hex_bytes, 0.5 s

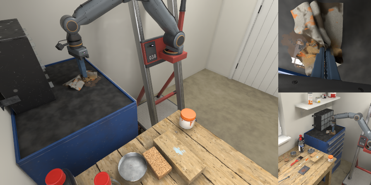R -326 438 749, 0 100 -1, -73 1 68, 3. Camera 593, -2 61 80, 100 3 0

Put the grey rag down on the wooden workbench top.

61083B7FF800800800FFF
